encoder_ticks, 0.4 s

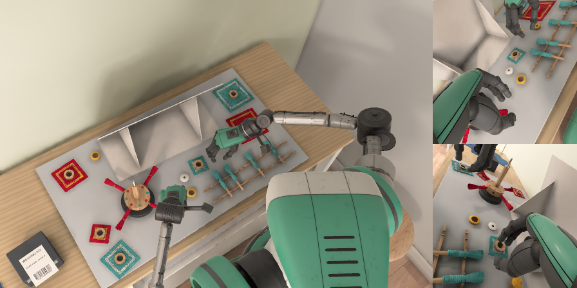R joints 64 57 -88 98 113 -33 -48, 448 -116 901, -2 23 -97, 41 89 20, 27, tips 15 26 125, 24 68 126, 6 68 125, -10 41 66, -21 39 59. L joints 6 35 -24 131 35 -82 14, 354 100 937, -13 -5 -99, -85 52 9, 28, tips 15 -25 124, 24 -68 126, 6 -68 125, -10 -41 66, -22 -39 59. Torso joints 346. Base. Camera -45 374 2261, 35 -33 -88, -57 -82 8
2774,2701,1047,3165,3335,1678,1502,27,15,26,125,24,68,126,6,68,125,-10,41,66,-21,39,59,2112,2441,1773,3542,2448,1118,2208,28,15,-25,124,24,-68,126,6,-68,125,-10,-41,66,-22,-39,59,346,0,0,2048

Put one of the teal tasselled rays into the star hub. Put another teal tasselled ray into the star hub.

2719,2816,1115,3181,3423,1500,1215,27,15,26,125,24,68,126,6,68,125,-10,41,66,-21,39,60,2275,2333,1591,3353,2588,1229,1866,28,15,-25,124,24,-68,126,6,-68,125,-10,-41,66,-21,-39,60,347,0,0,2048
